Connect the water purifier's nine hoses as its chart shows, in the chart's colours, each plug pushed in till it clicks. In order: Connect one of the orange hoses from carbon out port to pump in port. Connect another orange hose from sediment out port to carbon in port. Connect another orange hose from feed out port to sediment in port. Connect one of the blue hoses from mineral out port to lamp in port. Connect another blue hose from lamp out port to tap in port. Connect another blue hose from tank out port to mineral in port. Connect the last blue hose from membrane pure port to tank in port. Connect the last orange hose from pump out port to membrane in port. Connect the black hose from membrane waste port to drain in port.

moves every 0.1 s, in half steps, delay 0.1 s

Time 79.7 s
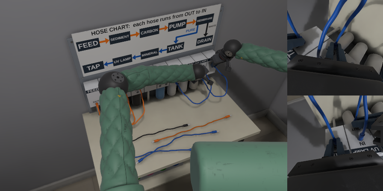C545 R602711519483587547406501465011e700652403 L583727512531570564424559472011e467647407

hold
hold
R498496496502500501512 L497498495500500500512
hold
R498496496
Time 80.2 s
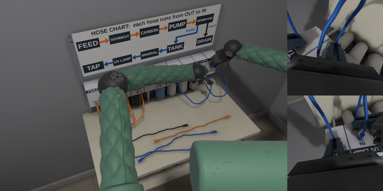C545 R602711519483587547406500465015e700652403 L583727512531570564424559472023e467647407

hold
R499494494 L499494494
R502480488 L494484485499498502500e510496500
R505468481500502500500 L486470473499496502500
R508464471500512500500 L476456460499488504500
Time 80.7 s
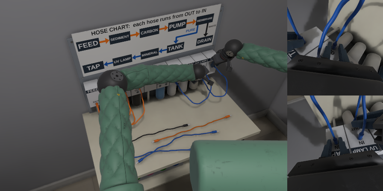C545 R603708517483586547406500466023e702652401 L582724509529571564424558471023e466643406

R510468462500520500500 L466450447497480507500
R510476456500526500500 L454444437494474511500
R512486453500530500514 L444448429493468512514
R512494450500532500500e504496495 L441458424491466514500e502442481
R510502449500532500500 L436470420491466514500e499448482
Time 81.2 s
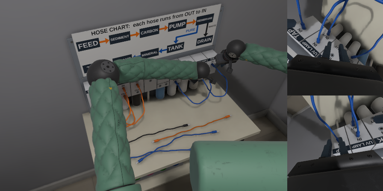C545 R606704505495586550400500491037e706651396 L569711492506576565429549449037e461625400

R507508447501532498500 L435488419491466511500e497464485
R504510447498532499500 L433504420490464510500
R503516448498534499500 L433516420490464510500
R503520446500534500500 L432526419490464510500
R501524444500534500500 L430534418489462507500
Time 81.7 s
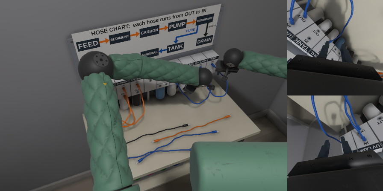C545 R608708491511586549402500522037e707652395 L552713471479580556446538425037e457615395

R498524445498534499500 L433538417489462507500
R493528442498532499500e485498519 L436542417489464507500e495510503
R490532443500532500500 L436542420489464504500e492512504
R487534440500532500500 L436540417489464504500
R485538439500532500500 L437538418489464504500
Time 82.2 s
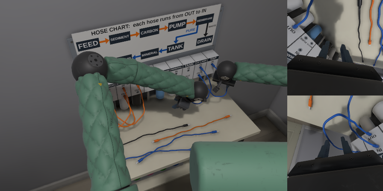C545 R606717476526586543414500551037e704652398 L534724449459583538473529408037e452616394

R482542436500532500500 L437538418487464503500
R479542440500532500500 L439536420487464503500
R476546437498532499500 L439536420489464501500
R476546434498534499500e464510538 L442536419487464500500e466530501
R476544437500532500500e463510537 L443534421487464500500
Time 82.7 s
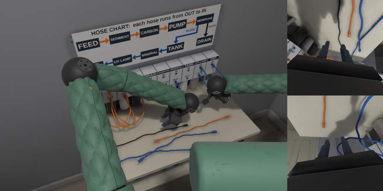C545 R601730459539586533434500575037e697655406 L518735427449585513505518402037e442621393

R475546439500532500500e465516536 L445534422488464498500
R475546439499532502500e460522537 L446534423487464497500
R475544439499532502500e461520535 L448534424487464497500
R475546439500532500500 L446538423487464497500
R475546441500530500500 L450536426488466496500
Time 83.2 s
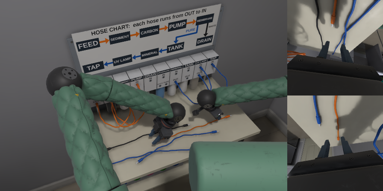C545 R594744443546586520460500592037e688659415 L503745406451586485539506408037e427629389

R477540446500528500500 L456532434491470495500
R479534452500524500500 L463526441494474498500
R486524463500518500500 L473520457497480497500
R492516475500512500500 L483514471497486497500
R494506488499506502500 L489504486
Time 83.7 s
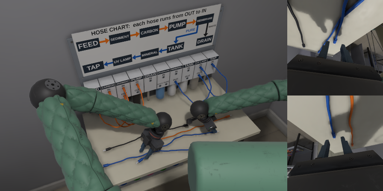C545 R590753432550586511479500598037e682665420 L494752393459586471558500419037e414636384

hold
R500496497500500500500
hold
R498498499500500500489 L498500496501500498487
R503502500500502500500 L491516492504500495500e490512497
R506506499500506500500 L486530489506502492500e476520491
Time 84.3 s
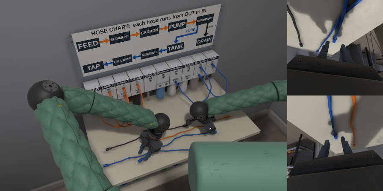C545 R590753431549587510480500598037e682666420 L493753392460587471559500419025e412636383

R507508501500506500500 L488526490506502492500e487522494
R507508501501506498500 L495516493503500497500
R509508502501506498500 L503506493
R509510502500504500500 L509502489
R504514501 L505506491
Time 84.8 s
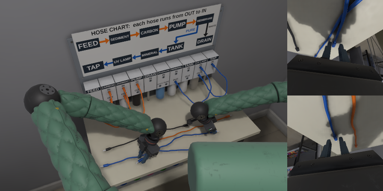C545 R592757432550586507486500599026e683667419 L492759390463589474558500419024e410639382

R500518497502502501500 L499510494
R497514497 L497508497
R498508499 L498502499
R500502497
L501498498
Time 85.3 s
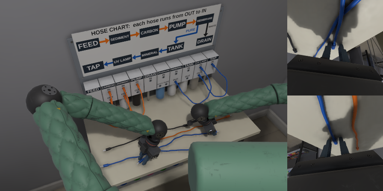C545 R593761432550587507487500599026e683669419 L492761389463589474558500419024e411640383

R500498497500500500474 L500498497500500500476
hold
hold
hold
hold
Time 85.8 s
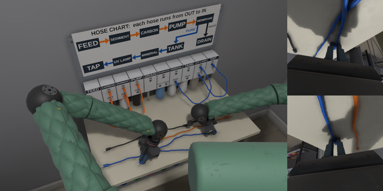C545 R593761432549587506487500599012e683669419 L492761389463589473558500419011e411641383

hold
R497480500501496498500 L499482502502504501500
R496460505501490498500e496478502 L498464506502510501500e506494499
R494444513503482500500e500468500 L496450515504518501500e508464493
R491436521504476501500e503468497 L494446523506526502500e515454494
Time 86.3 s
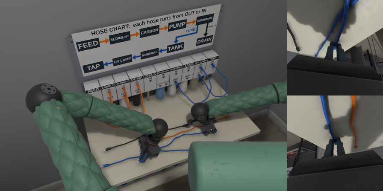C545 R592755434549586510482499598012e684665418 L492756391461589476554501416011e411635382

R487432528504470501500 L498444534505530504500e518458497
R485428537504466501500 L503444547506534505500
R483430543504464501500 L510448554507536503500
R483434540504466501500 L517452555507536503500
R483438537503464503500 L526456557506536502500
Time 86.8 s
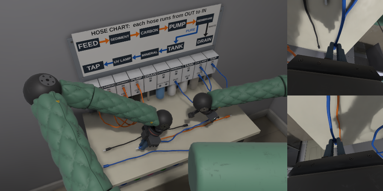C545 R589737443543586527453495588012e686656415 L493742403454589495525507404011e417623381

R484440539503462503500e514474486 L535458562506536502500
R484444539503464503500e510476488 L541462564507536501500
R483448540505464504500e510484488 L545462565507538501500
R482454542505464504500e513490487 L546462568507538501500
R482458542503464503500e512492489 L546466568507536501500
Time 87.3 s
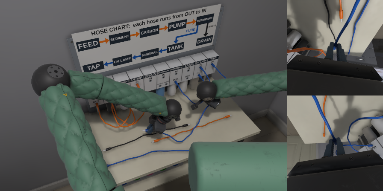C545 R585723455528586542426491567012e691650411 L504731421454587516490513401011e427616384

R481462546502464504500e512498489 L543468571508536499500
R481466549502464504500e508498491 L542466575507536498500
R480472550502464504500 L541466577507536498500
R480478550502464504500 L538468577507536498500e518500509
R477486554502462504500 L540468581507538498500
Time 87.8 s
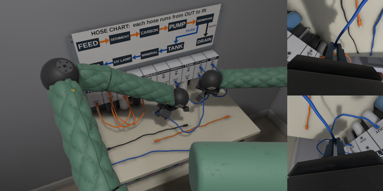C545 R580715469509586550408488538012e695649407 L516723442463586536458519411011e433614385

R477492554502464504500 L541470580507538498500
R478502552502464504500 L543474581508536496500
R477508551502464504500 L544476582507536495500
R475516550501464506500e492510509 L549478583507538495500
R475520547501466506500 L551480580507536495500e521528522
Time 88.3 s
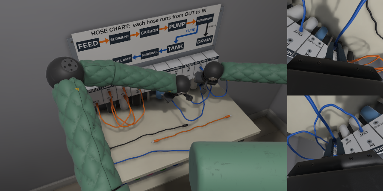C545 R574716484488586550401485504012e695651408 L528716465481584550430524433011e436616388

R475526544501466506500 L557482579505536494500e525532526
R476530542501466506500 L559482579505536494500e526538529
R478530536500470503500 L551486570505532494500e524542527
R480526528500474503500 L543490555504526495500
R485518519500482503500 L533490539503520497500
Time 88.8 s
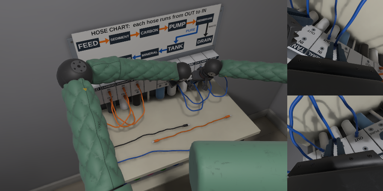C545 R567724496470585543406481474012e692655411 L543712487502583556414530459011e441623393

R491510511500488500500 L523492526501514498500
R495502503500494500500 L511494512501508498500
hold
L500496497
hold
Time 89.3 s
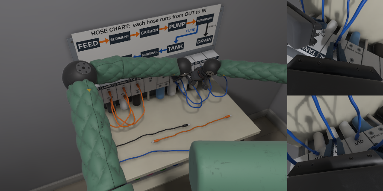C545 R566727499466585541408480466012e691656412 L548711492508582557411531467011e443625395

R498498499
R498498506 L497498503
R497498510502500501500 L495500509498498499500
R493496512 L491500514
R491496514 L491498514
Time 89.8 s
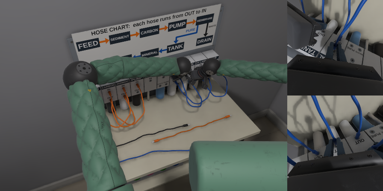C545 R565727501466584541408479466012e690656413 L547712495507582556411531466011e443626395

R491496514 L491496514
R491498518503500500500 L492496517503500500500
R491498521504500501500 L492498522504500501500
R488498524 L490500528
R487498526502500501500 L490498528501500498500
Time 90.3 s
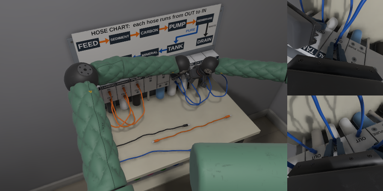C545 R564727504466585541408480466012e687656415 L546712497507583556411530466011e444627396

R487498528502500501500 L488498531
R486500530509502505500 L489500532512500502500
R487502528519504508500 L491502534520496504500e523494506
R491500524513502506500 L490500531514498501500e518500507
R491500524505500504500 L490498531504502498500
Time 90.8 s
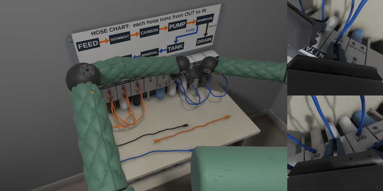C545 R564727505466584542408480466012e686657416 L546712498506582558411530466011e445627396

hold
hold
R488500524 L490500528
L491500526507500501500
hold
hold
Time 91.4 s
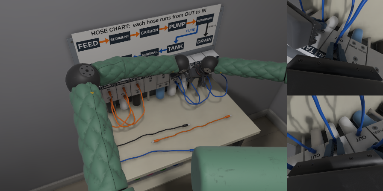C545 R564727505466584541408479466012e686657416 L545712498507582556411531466011e445628397

R494498511504500501500 L495498509503500500500
R498498496502500501500e501498498 L500498497501502498500
R499498494500500500500e501496498 L501498493
hold
hold
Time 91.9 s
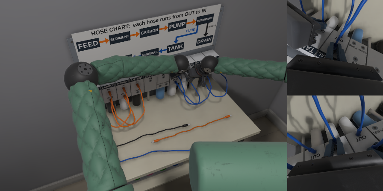C545 R564727505466585541408479466012e687655415 L545712498508582557411531467011e443627396

hold
R497498495500498500511 L499498494500500500511
hold
hold
L499496494
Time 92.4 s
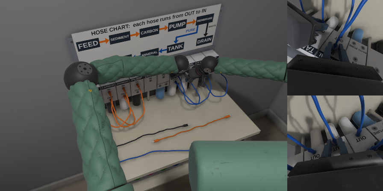C545 R564727505466585541408479466023e687655415 L546712498508582557411531467022e443626396

R501492496 L498492493
R506480489501502498500 L496482486
R509468482501504498500 L493470477500498500500
R513462472501512498500 L482468459499490502500
R515462463501522498500 L467474445497482503500
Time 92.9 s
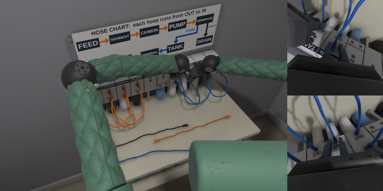C545 R566722502468585543407480470023e690654412 L544707493506582556412531464022e441622393

R513468452501530496500 L452488433498476506500
R511474445501534496514 L441498424497474507514e482474481
R511482442501534496500e497486500 L436508417495474506500e481474479
R512488438499536494500 L436512414495472506500
R510490436499536494500 L438514414495472506500
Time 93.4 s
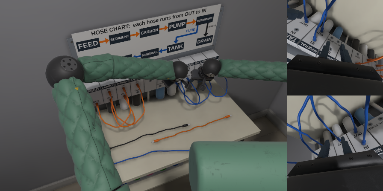C545 R570716487486585551401484500037e692650409 L529708473488584553421525443036e434612385

R510494431498536496500 L438516411493472505500
R509496428498536496500 L441516411495470503500
R508500429499534494500e481492513 L442516412496470505500e483492486
R508506427498536496500e478490518 L442520409493472505500e483492486
R505508427498536496500 L441522414495472503500e479500488
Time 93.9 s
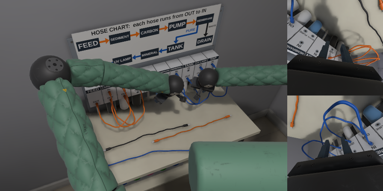C545 R573716468507586551407487533037e690648411 L513713449472585544438519424036e426607378

R499514425498536496500 L440526415495470503500e478506490
R495520424498536496500 L437528416493470502500e476510488
R491524428497534497500 L438528421493470502500
R488528429495534496500 L435534422495470503500
R483534429495536496500 L432538425495470503500
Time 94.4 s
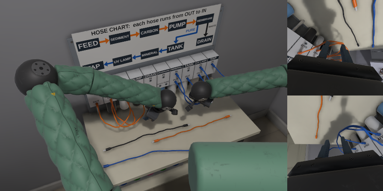C545 R572723448525586544422491562037e680648418 L496721427459586531462514409036e417608373

R480536430497536497500 L431540426493470502500e463524488
R476538431497536497500 L433540430492470501500e462524487
R476540431497536497500 L432540432493470502500e460530486
R473544432495536496500e426514540 L432544435493472502500e457534486
R473544432495536496500e420494538 L432546435493472502500e438562481
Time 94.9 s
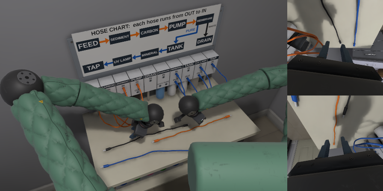C545 R566735430541586530448495585037e663652430 L477733408452587513488508401036e406614368

R472542433497536497500e424502534 L432546437494470501500e425582475
R470544435496536499500e435528530 L432548437493470499500e417598466
R472542436496536499500 L435548440493472499500e423594461
R474542437497534500500 L440548444494474501500e435572460
R476538444497532500500 L448542450496476499500e453548462
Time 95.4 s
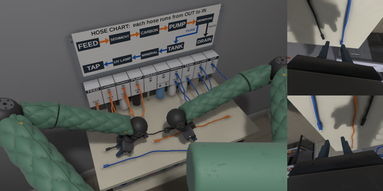C545 R558747412549586512479498598037e645658437 L459747392451587494515502401036e385635357

R481532454497526500500 L457532458497480500500e458552463
R486524463497520500500 L468524466497484500500e455564463
R489514476499512502500 L479516478498490499500e473548476
R496506486499506502500 L490508490500496500500e491520492
hold
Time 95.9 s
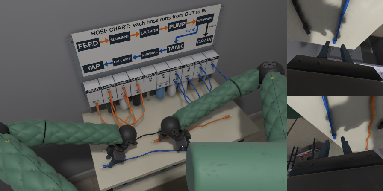C545 R554753404550586502495500600037e639664440 L451754385453587486528500404036e376646348

hold
R503498500
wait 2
R503498500
R503500500 L503498500
hold
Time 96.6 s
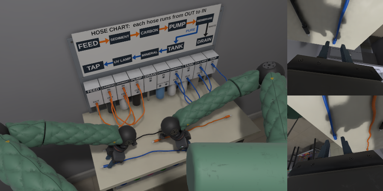C545 R554753404550587502495500600037e640664440 L451754385453587486528500404036e376646348

hold
hold
R515512497500504500489 L488510496499500502489
R527526496500506500500 L477524494
R520528498502504501500 L484526495
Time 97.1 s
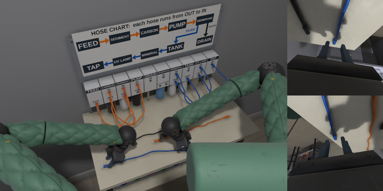C545 R556755404550586501497500600035e642666439 L449756384452587486528499404032e375648347

R508524499 L496522499502500501500
R501516498 L500516500
R501508498 L501508498
R501502498
L503498497
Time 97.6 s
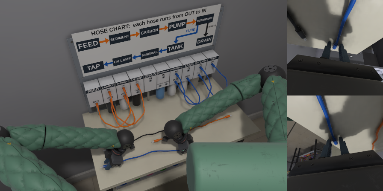C545 R558761404550587501498500600026e643669439 L448761384452586486528500404025e375650348

R501498498500500500475 L501498498500500500474
hold
hold
hold
hold
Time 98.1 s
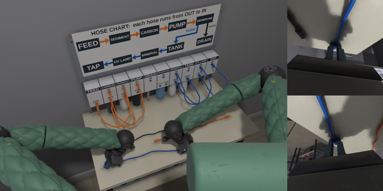C545 R558761404550587501498500600012e643669439 L448761384452586486528500404011e375650348

hold
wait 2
R502480501500496500500 L502480501500504500500
R501460506500490500500 L503462505500508500500
R500442516500482500500 L506448515502514501500
R501432527500474500500e505450497 L511446527502520501500e514464509
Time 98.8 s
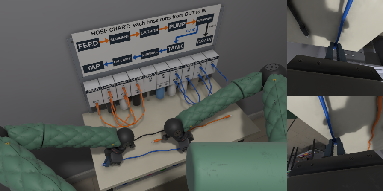C545 R558753406550587505491500600012e644664438 L448754386451586489522500402011e375646346

R503424541500468500500e512442492 L521446540500526500500e520462519
R505426551500464500500e520440488 L531450548502530501500e527466527
R510432557500462500500e519420482 L545460552503530500500e537474540
R513438560501462498500e525420479 L558468555503530500500
R515444561500464500500e533444475 L566478556502530501500
